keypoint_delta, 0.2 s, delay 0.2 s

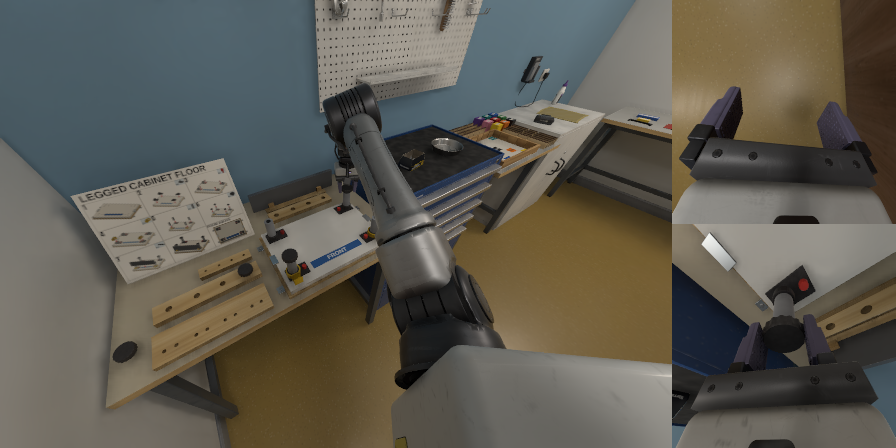R 44 517 745, 0 100 0, -99 0 -12, 46. L 53 1100 -448, 27 84 -46, -96 19 -23, 94. Base. Head -85 44. Camera 1492, 0 69 72, 100 0 0

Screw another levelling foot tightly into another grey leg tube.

R500500500511500503489500497 L500500500 B500500500 E501500
